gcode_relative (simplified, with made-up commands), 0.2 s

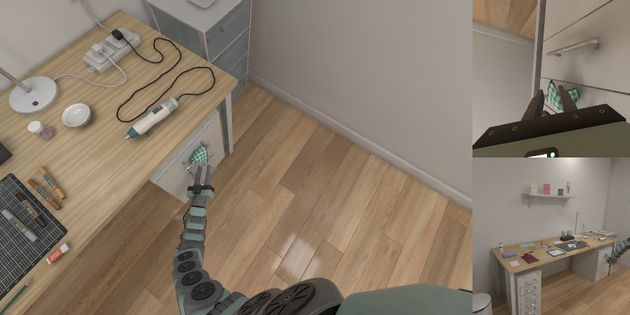R 558 -193 479, 55 -82 -16, 76 57 -31, 35. Base. Camera 254 -44 1401, 22 -29 -93, -79 -61 0

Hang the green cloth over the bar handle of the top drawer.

G91 G1 X-35.7 Y17.2 Z13.0 A0.0 B0.0 C0.0 S55.3
